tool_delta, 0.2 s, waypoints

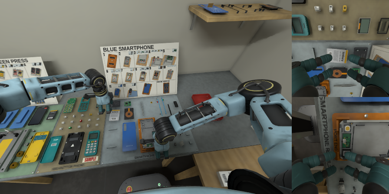R 66 588 161, 0 100 1, -13 -1 99, 16, tips 19 -17 109, 19 16 107, -19 17 109, -19 -16 109. L -215 527 357, 0 100 0, -11 0 99, 31, tips 19 23 109, 19 -24 109, -19 -24 109, -19 24 109. Base. Head -8 50. Camera 601, 0 77 64, 100 0 0

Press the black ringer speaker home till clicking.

R506499488500500500502t500499500i500502504m500500500r500500500 L500500500500500500499t500500500i500500500m500500500r500500500
